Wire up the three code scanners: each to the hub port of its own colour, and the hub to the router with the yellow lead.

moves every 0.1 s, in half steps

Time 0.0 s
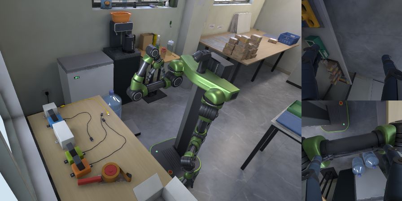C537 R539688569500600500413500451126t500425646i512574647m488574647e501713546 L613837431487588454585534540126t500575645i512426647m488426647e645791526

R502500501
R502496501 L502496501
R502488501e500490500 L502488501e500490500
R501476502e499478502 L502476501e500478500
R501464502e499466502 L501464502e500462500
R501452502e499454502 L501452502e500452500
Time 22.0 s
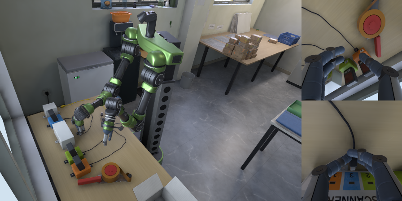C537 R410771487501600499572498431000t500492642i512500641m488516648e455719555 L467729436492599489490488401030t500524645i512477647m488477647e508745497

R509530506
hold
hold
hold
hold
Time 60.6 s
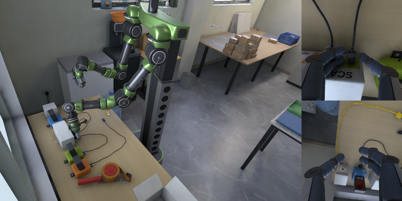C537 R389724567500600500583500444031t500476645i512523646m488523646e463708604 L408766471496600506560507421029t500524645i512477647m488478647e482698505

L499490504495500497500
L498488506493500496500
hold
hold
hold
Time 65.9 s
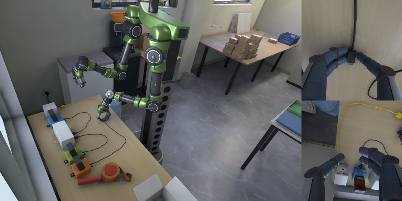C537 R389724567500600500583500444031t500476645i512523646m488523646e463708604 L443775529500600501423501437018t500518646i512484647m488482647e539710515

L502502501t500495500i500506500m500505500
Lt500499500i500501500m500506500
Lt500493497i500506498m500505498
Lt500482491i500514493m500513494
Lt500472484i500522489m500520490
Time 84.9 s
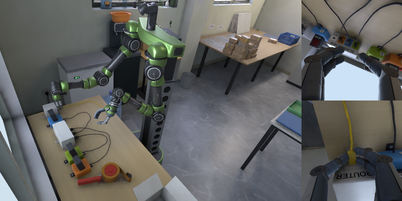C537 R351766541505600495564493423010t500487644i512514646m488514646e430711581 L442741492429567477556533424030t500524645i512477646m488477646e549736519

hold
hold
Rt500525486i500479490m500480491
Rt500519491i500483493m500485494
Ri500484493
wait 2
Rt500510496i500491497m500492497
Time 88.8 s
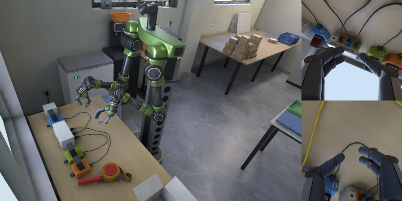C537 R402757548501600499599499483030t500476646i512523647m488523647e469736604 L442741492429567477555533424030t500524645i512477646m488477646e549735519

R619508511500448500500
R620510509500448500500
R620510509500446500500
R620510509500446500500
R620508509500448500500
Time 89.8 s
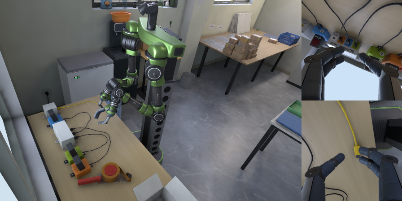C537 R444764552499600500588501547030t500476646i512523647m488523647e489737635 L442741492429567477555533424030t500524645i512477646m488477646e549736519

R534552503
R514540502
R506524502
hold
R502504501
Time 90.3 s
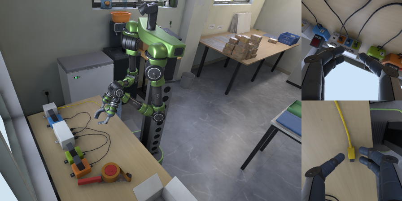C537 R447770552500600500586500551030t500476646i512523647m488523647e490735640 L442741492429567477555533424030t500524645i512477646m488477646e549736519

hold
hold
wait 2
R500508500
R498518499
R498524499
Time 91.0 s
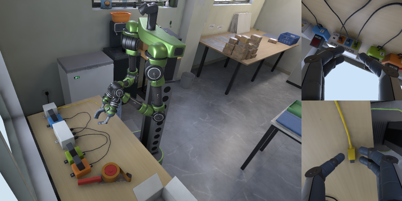C537 R447772552500600500586500551030t500476646i512523647m488523647e490735640 L442741492429567477555533424030t500524645i512477646m488477646e549736519

R500522500
R500516500
R502510501
hold
hold
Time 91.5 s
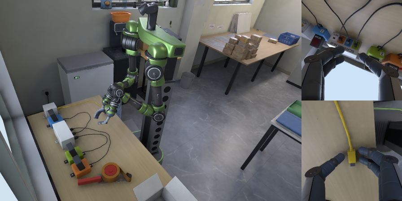C537 R447774552500600500586500551030t500476646i512523647m488523647e490735641 L442741492429567477555533424030t500524645i512477646m488477646e549736519

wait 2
R501502502t500505500i500494500m500495500
R501504502
R501506502t500505500i500494500m500495500
Rt500505500i500494500m500495500
Rt500505500i500494500m500495500
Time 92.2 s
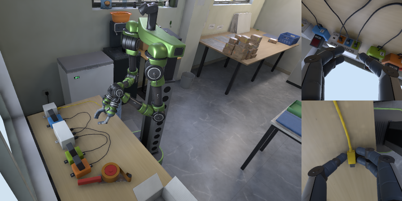C537 R447775552500600500586500551018t500482646i512517647m488517647e490735641 L442741492429567477555533424030t500524645i512477646m488477646e549736519

Rt500505500i500494500m500495500
Rt500501500i500497500m500495500
Rt500511495i500491496m500492497
R500504500t500522489i500483492m500484493
Rt500530483i500476488m500478489
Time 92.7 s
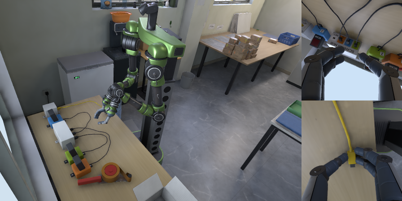C537 R447775552500600500586500551012t500485645i512514647m488514647e490735641 L442741492429567477555533424030t500524645i512477646m488477646e549736519

Rt500528484m500478489
hold
Rt500526485
Rm500477489
hold
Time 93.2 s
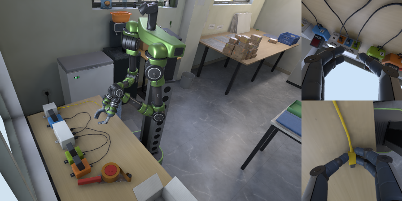C537 R447775552500600500586500551010t500487644i512514646m488514646e490735641 L442741492429567477555533424030t500524645i512477646m488477646e549736519

hold
R500482500
R498460499500502500500
R485436488498512499500
R468426473499526498500
R442438447499548498500
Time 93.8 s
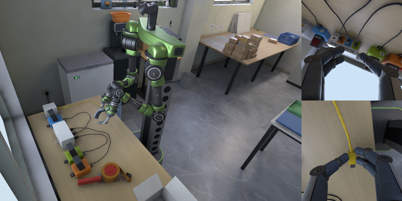C537 R446768551500600499588500547010t500487644i512514647m488514646e489736637 L442741492429567477555533423030t500524645i512477646m488477646e549736519

R416458426499566496500
R400478409499580496500
R389490402497586495500
R386494399499590496500
R386496399499590496500
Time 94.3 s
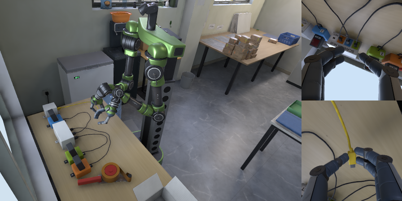C537 R428763534503600498600497500010t500487644i512514647m488514646e478737609 L442741491429567477556533424030t500524645i512477646m488477646e549736519

R386496399499590496500
R388496402499590496500t500526486i500476488m500477488
R388496402499590496500
R389498404499586496500
R396502410501576496500
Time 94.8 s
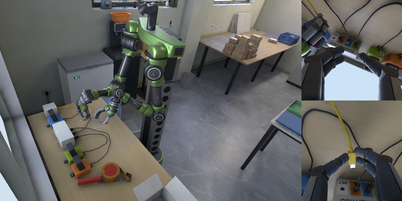C537 R407763514505600495583493444010t500487644i512514646m488514646e460726580 L442741491429567477556533424030t500524645i512477646m488477646e549736519

R407508421501562496500
R425516439501540498500
R442520455
R465516474498510499500
hold
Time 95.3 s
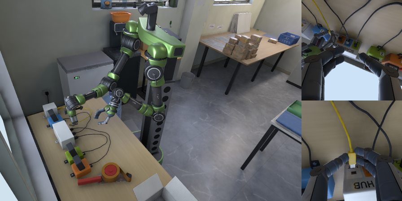C537 R392766502506600494564492423010t500487644i512514646m488514646e447711564 L442741491429567477556533424030t500524645i512477646m488477646e549735519

R494504498
hold
R499500502
Rt500525487i500475488
R500498500500498500500
R497496495
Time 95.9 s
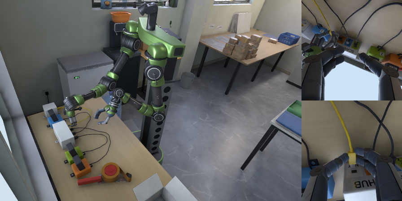C537 R391767501506600493563491423010t500487644i512514646m488514646e446711564 L442741491429567477555533424030t500524645i512477646m488477646e549735519

R492494492502496501500
R490494489
R490496491
R489498493
R491498495
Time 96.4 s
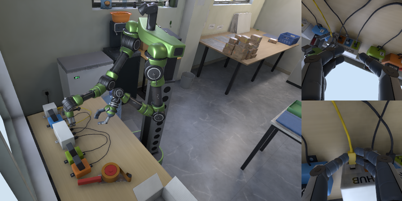C537 R390766499506600495564492424010t500487644i512514646m488514646e445708561 L442741491429567477555533424030t500524645i512477646m488477646e549735519

R493498496
R495498497
hold
R498498499
hold
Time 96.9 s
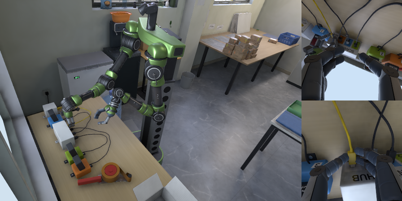C537 R388766498506600495564492424010t500487644i512514646m488514646e444706560 L442741491429567477555533424030t500524645i512477646m488477646e549735519

hold
R496498499
R495498497
R491498495
R491498494
R489496493
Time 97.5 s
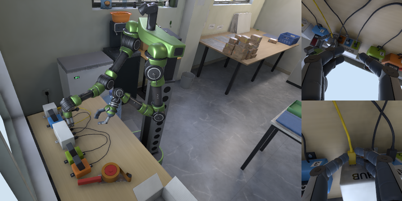C537 R388766498506600495564492424010t500487644i512514647m488514646e443704559 L442741492429567477555533424030t500524645i512477646m488477646e549735519

R488496493
R488498493
R489498493
R489496493
hold
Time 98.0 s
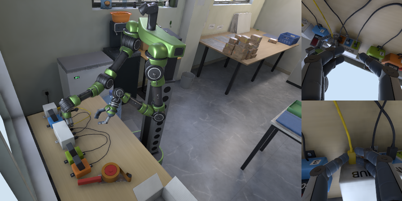C537 R387766497506600495565492424010t500487644i512514647m488514646e442702558 L442741492429567477555533424030t500524645i512477646m488477646e549735519

hold
hold
R494496498t500527485i500476489m500478490
R499496502
R501496502
R501498502
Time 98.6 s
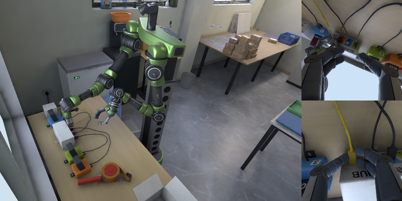C537 R387766497506600495565492424010t500487644i512514647m488514646e442703558 L442741491429567477555533424030t500524645i512477646m488477646e549736519

R501498502
hold
R501498502
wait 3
Rt500514494i500487495m500488495
R500496500t500501500i500499500m500499500
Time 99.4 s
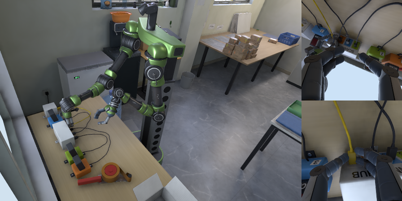C537 R387766497506600494564492424011t500486644i512514647m488514646e443704559 L442741491429567477555533424030t500524645i512477646m488477646e549735519

R502492499503500503500t500499500i500501500m500501500
R504488499505500505500t500498500i500502500m500502500
R506488500505500505500t500497499i500503499m500503499
Rt500493500i500508500m500508500
R504496501t500492500i500507500m500507500
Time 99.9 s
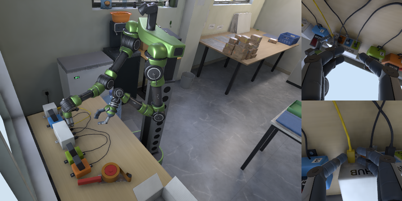C537 R387765496503600497565495424023t500480644i512520647m488520646e443703558 L442741491429567477555533424030t500524645i512477646m488477646e549735519

Rt500494501
Rt500498501
hold
hold
hold
R501498504
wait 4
R506482508
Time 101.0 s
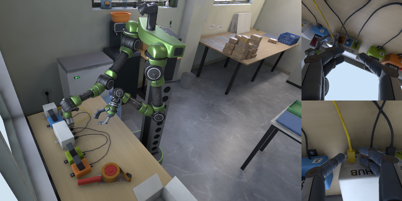C537 R387765497503600497565496424030t500476646i512523647m488523646e443703558 L442741491429567477555533424030t500524645i512477646m488477646e549735519

R513464514
R521442522497500503500
R527428532494500509500
R531422548485500517500
R532424560479500523500
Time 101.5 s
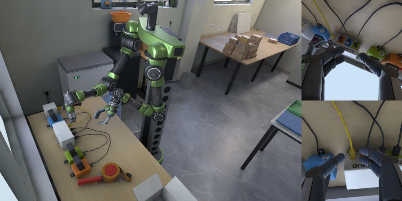C537 R391754501498600492565496424030t500476646i512523647m488523646e447711563 L442741491429567478555533424030t500524645i512477646m488477646e550735519

R529430568474502528500
R527438569471502530500
R524446564471502530500
R519456559474500526500
R516464548479500523500
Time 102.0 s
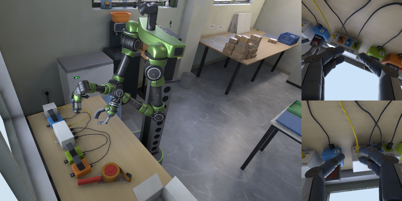C537 R395743513480595475565494425030t500476646i512523647m488523646e458725579 L442741492429567477555533424030t500524645i512477646m488477646e549735519

R512472539483500518500
R508482525
R505490514
hold
hold
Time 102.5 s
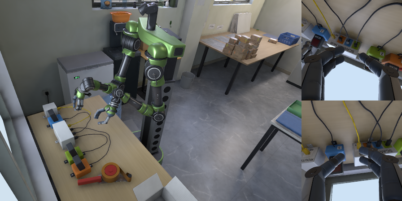C537 R396740517474591469566493425030t500476646i512523647m488523646e462729585 L442741492429567477555533424030t500524645i512477646m488477646e549735519

hold
hold
hold
hold
hold
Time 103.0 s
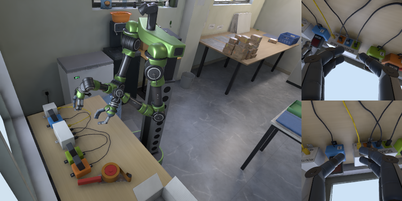C537 R396740517474591469566493425030t500476646i512523647m488523646e462729585 L442741492429567477555533424030t500524645i512477646m488477646e549735519

hold
hold
hold
hold
hold
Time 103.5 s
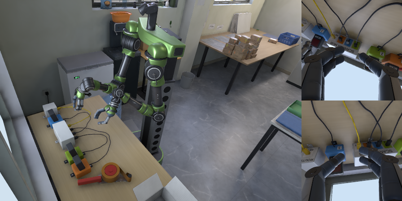C537 R396740517474591469566493425030t500476646i512523647m488523646e462729585 L442741492429567477555533424030t500524645i512477646m488477646e549735519

done
